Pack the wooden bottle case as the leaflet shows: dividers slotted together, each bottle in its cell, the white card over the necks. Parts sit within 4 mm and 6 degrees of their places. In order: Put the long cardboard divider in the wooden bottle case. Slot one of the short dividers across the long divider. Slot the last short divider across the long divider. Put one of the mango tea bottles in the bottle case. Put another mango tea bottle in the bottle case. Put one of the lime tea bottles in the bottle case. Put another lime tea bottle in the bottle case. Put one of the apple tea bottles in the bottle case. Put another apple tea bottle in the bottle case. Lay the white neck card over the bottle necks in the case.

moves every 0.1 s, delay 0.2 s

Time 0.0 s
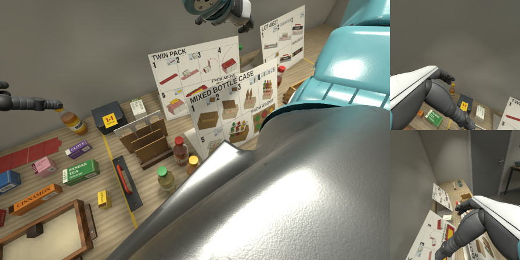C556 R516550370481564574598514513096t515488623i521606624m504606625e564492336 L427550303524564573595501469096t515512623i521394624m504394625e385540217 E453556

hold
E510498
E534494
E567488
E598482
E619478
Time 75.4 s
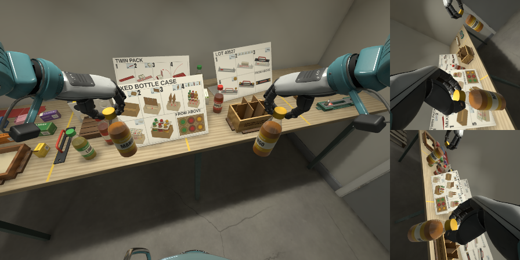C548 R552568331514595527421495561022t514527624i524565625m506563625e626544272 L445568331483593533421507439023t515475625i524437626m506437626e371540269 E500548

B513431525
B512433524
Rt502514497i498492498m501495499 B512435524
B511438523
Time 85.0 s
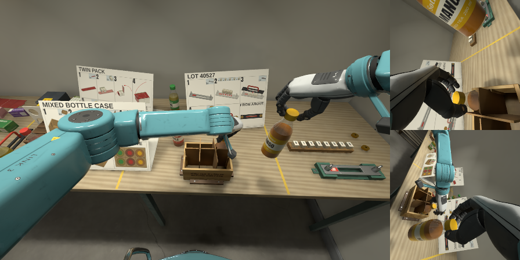C548 R560568329514595527421495561022t515526624i524565625m506563626e629543264 L528618353484595528422505438043t515484624i524426625m506426625e447563307 E500548

L495469498t500499500
L487463496
R491499502 L474464493e471480506
R475500505500502500500 L461470489e459482504
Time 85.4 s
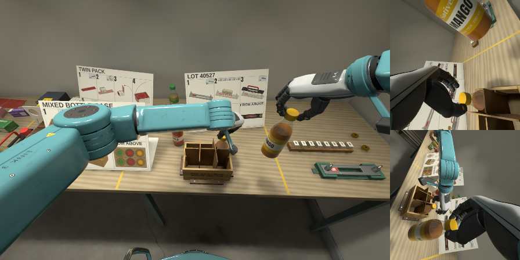C548 R560568329514595527421495561022t515526624i524565625m506563626e629543264 L527610353484595528422505438042t515482624i524425625m506425625e443558309 E500548

R460501509500503500500 L452477487500500500500
R451502511500503500500 L449480487
R448502512500504500500 L449479486
R448501511501504500500 L449479485500500501500
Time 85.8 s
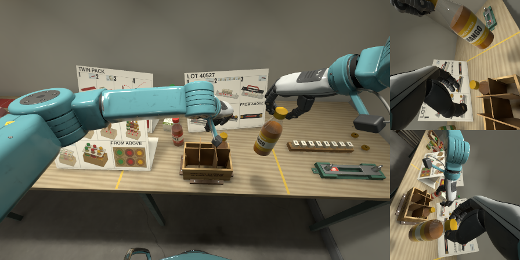C548 R551568331515595526422495562022t515526624i524565625m506563626e624545274 L513598349484594529422506438041t515482624i524425625m506425625e429553309 E500548

R455507510501503500500 L449480485e450487483
R467518507500502500500 L449480486e452485480
R481527503 L450480486500500500500e451485475
R493529501 L450480486
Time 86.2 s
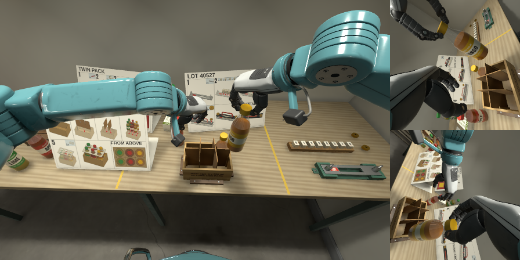C548 R530570336516595526425495566022t515526625i524565625m506563626e609547293 L493590343484594529422506438041t515482624i524425625m506425625e409549304 E500548

R499521500501500500500 L450479486
R500510499 L449480486500501501500
L449480486
L449480486
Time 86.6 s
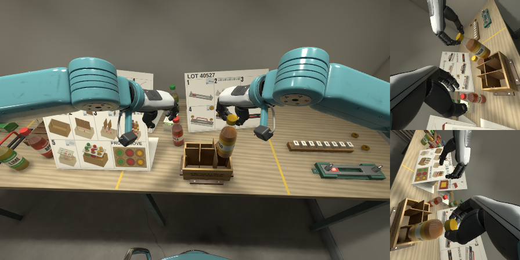C548 R525581337516595525426495567022t515526625i524565625m506563626e605553295 L472581337484594530422506438041t515482624i524425625m506425625e389544292 E500548

L455481487
R501499500 L464485489
L476490493
hold
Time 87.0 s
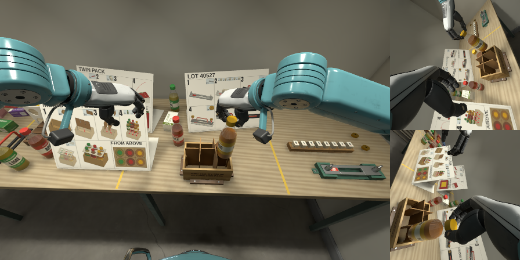C548 R525581337516595526426495567022t515526625i524565625m506563626e605554295 L451573332484594530421506439041t515482624i524425625m506425625e374540274 E500548

L498499500500500500500
hold
hold
R503502501499500501500
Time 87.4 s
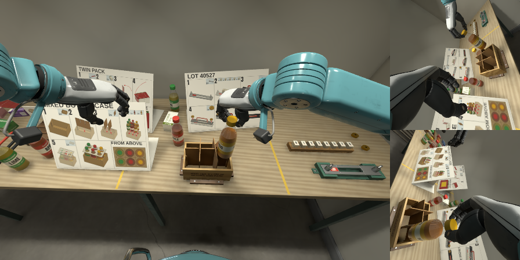C548 R526581337516595526426495567022t515526625i524565625m506563626e605554294 L445571330484594530421506439041t515482624i524425625m506425625e371539268 E500548

R506506502499500502500
R505511501 L500500500
R502514500
R500518500e501506497
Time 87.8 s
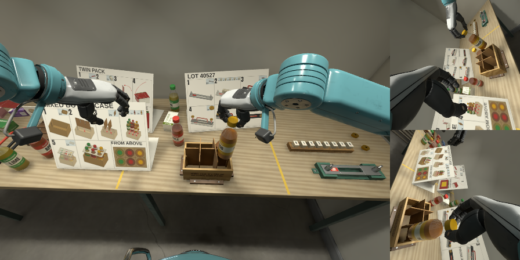C548 R527583338515596525426494567022t515526625i524565625m506563626e607554293 L445571330484594530421506439041t515482624i524425625m506425625e371539268 E500548

R499520500e501507497
R499524500e500510496
R499527501
R499528501
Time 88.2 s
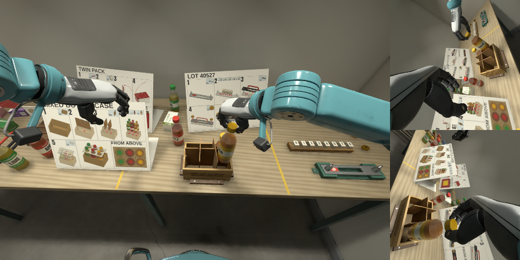C548 R527590338515596525426494567022t515526625i524565625m506563626e608557291 L445571330484594530421506439041t515482624i524425625m506425625e371539268 E500548

R499528500
R500529499
R500530499
R500529500
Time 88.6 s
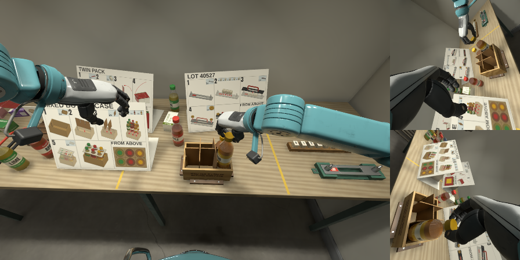C548 R527602338515596525426494567022t515526625i524565625m506563626e607563289 L445571330484594530421506439041t515482624i524425625m506425625e371539268 E500548

R499527500
R500522500
R500516499
R500508499
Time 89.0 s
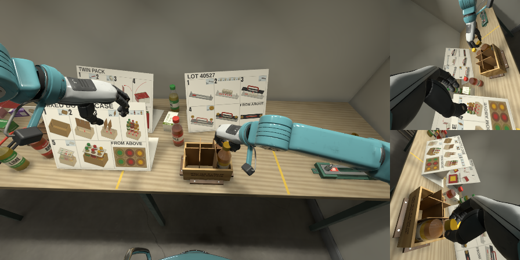C548 R527616338515596525426494567022t515526625i524565625m506563626e607571286 L445571330484594530421506439041t515482624i524425625m506425625e371539268 E500548

hold
R500500500499500500500
hold
hold
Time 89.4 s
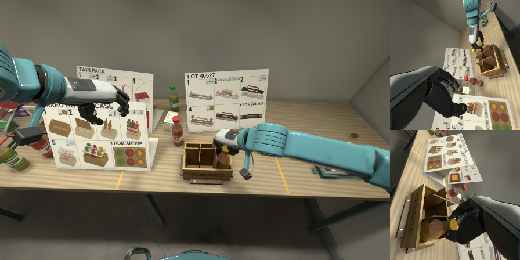C548 R527619338515596525426494567022t515526625i524565625m506563626e607572286 L445571330484594530421506439041t515482624i524425625m506425625e371539268 E500548

hold
Rt501507498i499496499m500498499
Rt499500500i500499500m500499500
Rt500499500i500501500m500501500
Rt500499500i500502500m500502500
Rt500498500i500502500m500503500
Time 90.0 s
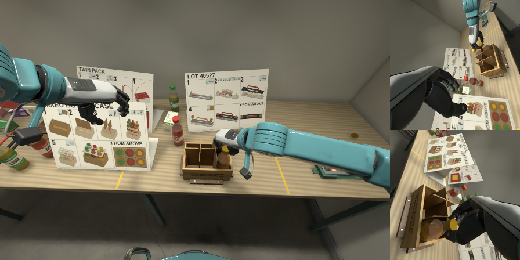C548 R527619338515596524426494567024t514525624i524565625m506564626e607572286 L445571330484594530421506439041t515482624i524425625m506425625e371539268 E500548

Rt500498500i500503500m500503500
Rt501493500i500508500m500510500
Rt501495500i500507500
Rm500506499
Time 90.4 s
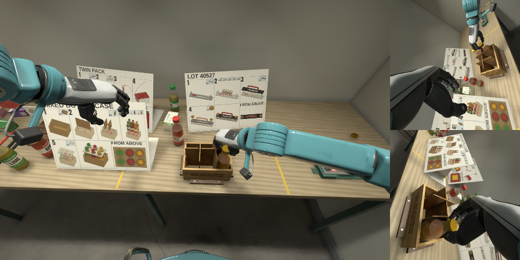C548 R527619338515596524426494567033t514522625i524570625m506569626e607572286 L445571330484594530421506439041t515482624i524425625m506425625e371539268 E500548

hold
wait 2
R500494500
R500482500
R502469500e505483506
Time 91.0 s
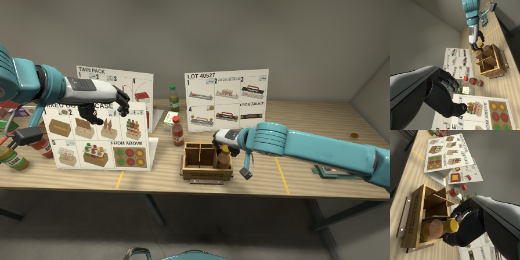C548 R527619338515596524426495567041t515519625i524575625m506575625e607571286 L445571330484594530421506439041t515482624i524425625m506425625e371539268 E500548

R506460498e508477505
R514456495501499499500
R523455493502498499500
R529456491502497499500
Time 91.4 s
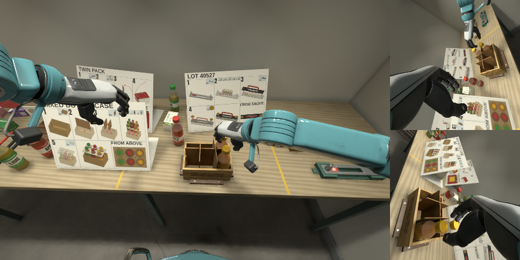C548 R528605338515596525426494567041t515519625i524575625m506575625e610563287 L445571330484594530421506439041t515482624i524425625m506425625e371539268 E500548

R531457490501497499500
R532457490501497498500
R532457490501497498500
R529462490501497499500
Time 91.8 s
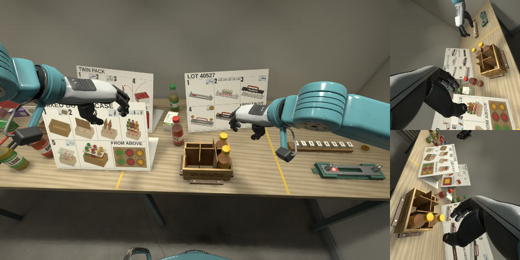C548 R539589334515595527424494564041t515519625i524575625m506575625e618555281 L445571330484594530421506439041t515482624i524425625m506425625e371539268 E500548

R524469492501498499500
R515480495
R507491498500499500500
hold
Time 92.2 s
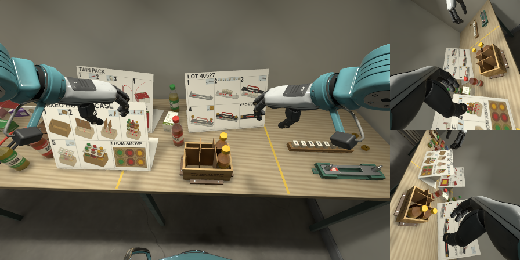C548 R551573331516594530421494561041t515519625i524575625m506575625e626546272 L445571330484594530421506439041t515482624i524425625m506425625e371539268 E500548

R500500501
hold
hold
B502505503
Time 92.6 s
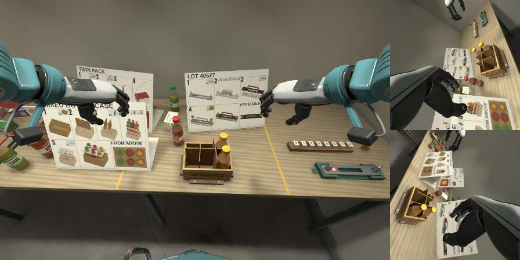C548 R552571330515594530420494560041t515519625i524575625m506575625e627545270 L445571330484594530421506439041t515482624i524425625m506425625e371539268 E500548

B507514507
B513524512
R496501502500500499500 B518533518
B521541522
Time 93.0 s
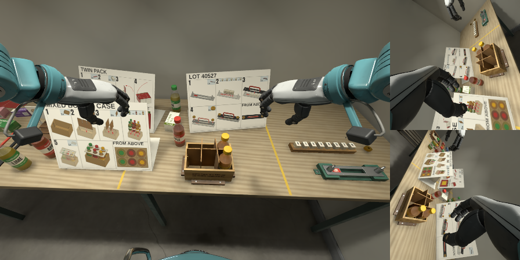C548 R552571330515594530420493560041t515519625i524575625m506575625e626545271 L445570330483594531421506439041t515482624i524425625m506425625e369539268 E500548

R499500500 B524548525
B527553528
B529556531
B530559532
